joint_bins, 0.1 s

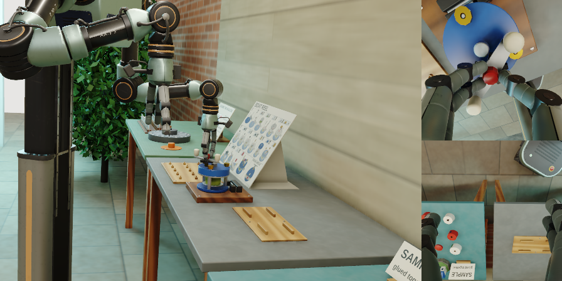R joints 0 54 125 59 -108 -91, 384 -371 349, 3 0 -100, -50 87 -1, 126, tips 0 -75 146, 12 74 147, -12 74 147. L joints -10 9 111 9 -100 91, 360 275 154, 0 0 -100, -5 -100 0, 13, tips 0 16 146, 12 -13 148, -12 -14 147. Torso joints 931. Base. Camera 739 -1454 519, -21 96 -18, 97 22 7

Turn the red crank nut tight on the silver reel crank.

128 128 128 128 128 128 255 128 128 128 128 128 128 128 128 128 128 128 128 128 129 91 0 128 125 127 128 129 128 128 130 127 128 128 128 128
